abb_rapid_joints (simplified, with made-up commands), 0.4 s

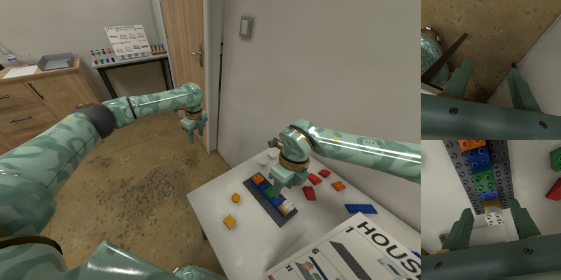R joints 97 29 -100 103 -126 108 -9, 448 -131 858, -13 -14 -98, 76 -65 0, 52. L joints 86 36 -81 77 111 -106 -36, 588 236 853, 1 0 -100, 94 -34 1, 52. Torso joints 265. Base. Camera 173 26 1302, 66 23 -71, 32 -95 0
T_ROB_R: MoveAbsJ [97.0,28.7,-100.2,103.0,-125.6,107.9,-9.2], v10, fine, tool0;
T_ROB_R: g_MoveTo 52.4;
T_ROB_L: MoveAbsJ [85.7,35.8,-80.6,77.0,111.3,-105.6,-36.2], v10, fine, tool0;
T_ROB_L: g_MoveTo 51.6;
Set_torso [265.3];
Set_base [0.0,0.0,0.0];

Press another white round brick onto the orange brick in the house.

T_ROB_R: MoveAbsJ [93.6,23.4,-97.7,86.4,-125.6,99.8,-14.4], v200, fine, tool0;
T_ROB_L: MoveAbsJ [85.7,35.8,-80.6,77.1,111.3,-105.6,-36.1], v10, fine, tool0;
Set_base [0.0,0.1,0.0];
